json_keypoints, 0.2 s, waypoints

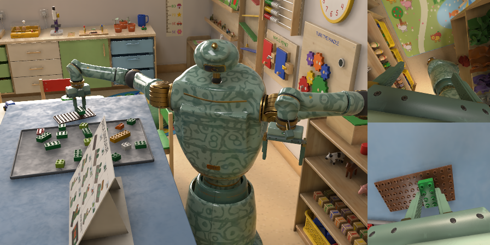R -8 -747 38, 2 0 -100, -78 63 -1, 31. L 393 299 163, 0 0 -100, 0 -100 0, 110. Base. Camera 1686 394 893, -85 -30 -43, -33 95 0
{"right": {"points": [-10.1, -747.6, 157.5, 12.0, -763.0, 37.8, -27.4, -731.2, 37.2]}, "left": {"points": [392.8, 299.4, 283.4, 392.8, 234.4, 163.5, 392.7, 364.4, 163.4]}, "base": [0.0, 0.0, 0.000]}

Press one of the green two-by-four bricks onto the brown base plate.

{"right": {"points": [-9.1, -748.2, 157.1, 1.2, -753.9, 37.3, -14.4, -741.4, 37.0]}}
